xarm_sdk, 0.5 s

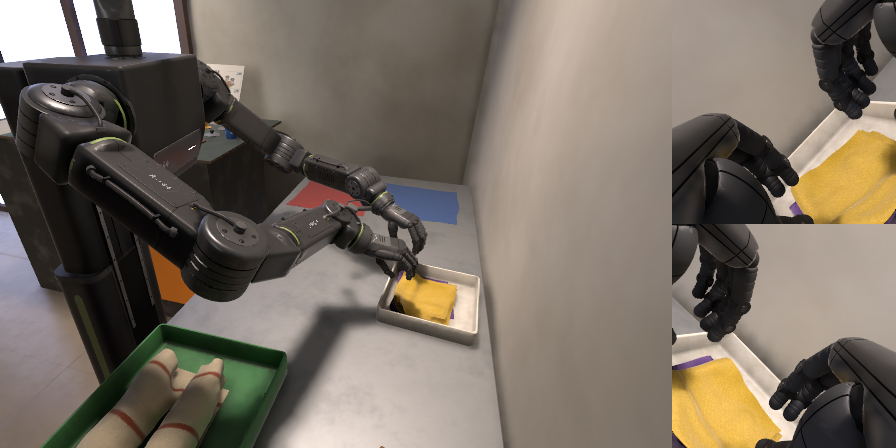R 598 -13 901, 37 7 -93, 93 3 37, 22, tips 12 22 104, 18 57 105, 3 57 105, -11 57 102, -23 59 92. L 622 78 901, 29 -23 -93, -80 47 -37, 22, tips 13 -22 104, 18 -56 105, 4 -57 105, -11 -57 102, -23 -59 91. Base. Camera 521 -703 1383, -9 88 -48, 99 11 3
right.set_servo_cartesian([597.9, -12.8, 900.6, 158.3, -3.2, 93.0])
right.set_gripper_position(237)
right.move_thumb(12.3, 21.7, 104.1)
right.move_index(18.0, 56.7, 105.5)
right.move_middle(3.3, 56.9, 105.1)
right.move_ring(-10.8, 57.0, 102.2)
right.move_little(-23.5, 58.5, 91.8)
left.set_servo_cartesian([622.0, 78.5, 901.3, -158.4, -3.0, -121.5])
left.set_gripper_position(237)
left.move_thumb(12.9, -21.6, 104.4)
left.move_index(17.9, -56.5, 105.5)
left.move_middle(3.5, -56.8, 105.3)
left.move_ring(-10.8, -56.7, 101.8)
left.move_little(-23.3, -58.7, 91.4)
base.move(0.0, 0.0, 0.0)

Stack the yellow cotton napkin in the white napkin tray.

right.set_servo_cartesian([590.4, -17.9, 905.9, 159.5, -2.6, 93.2])
right.set_gripper_position(436)
right.move_thumb(12.3, 12.4, 104.1)
right.move_index(18.0, 67.1, 105.5)
right.move_middle(3.3, 66.5, 105.1)
right.move_ring(-10.9, 67.4, 102.3)
right.move_little(-23.0, 68.2, 91.9)
left.set_servo_cartesian([614.7, 83.8, 906.1, -159.3, -3.0, -120.8])
left.set_gripper_position(446)
left.move_thumb(12.9, -11.7, 104.4)
left.move_index(17.9, -66.9, 105.5)
left.move_middle(3.5, -67.0, 105.3)
left.move_ring(-10.8, -67.2, 101.8)
left.move_little(-23.3, -69.1, 91.4)
base.move(0.0, -0.1, 0.0)
